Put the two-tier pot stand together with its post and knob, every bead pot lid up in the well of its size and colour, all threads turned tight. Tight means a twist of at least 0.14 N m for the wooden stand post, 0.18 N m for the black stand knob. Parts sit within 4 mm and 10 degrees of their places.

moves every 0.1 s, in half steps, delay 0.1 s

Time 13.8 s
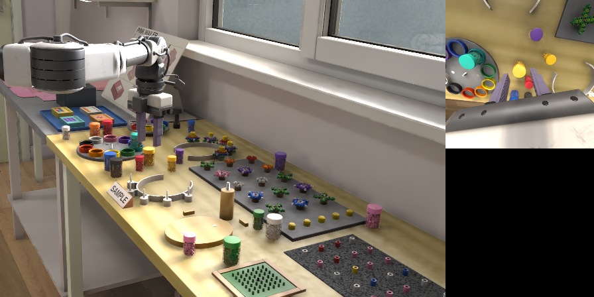C518 R458609584499600500579501439044e427547500

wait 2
R499510502
R499520502
R500530500e500508503
R500534500
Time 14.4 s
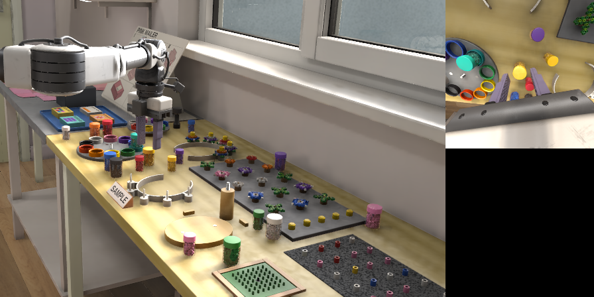C518 R457613584498600500579501439044e427548500

R498528499
R498522499
R500508500
hold
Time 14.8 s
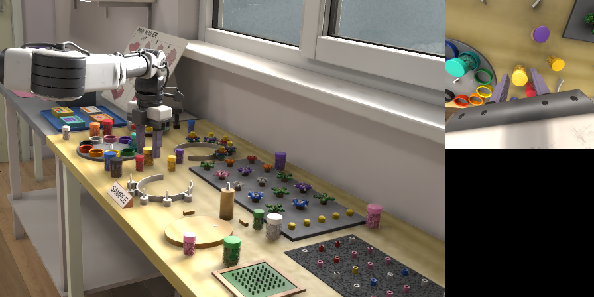C518 R457617584498600500579501439044e427550500

R500500500498500499480
hold
R500500500500500500500
hold
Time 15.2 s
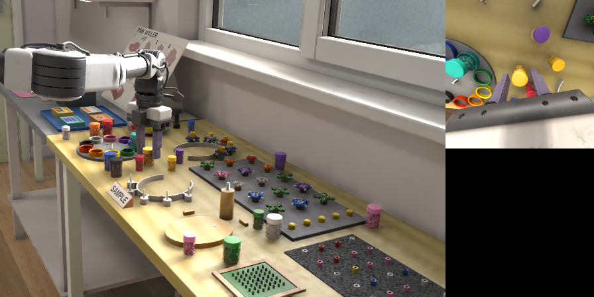C518 R457617584499600499579501438031e427550500

hold
hold
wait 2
R500486500
R500468500
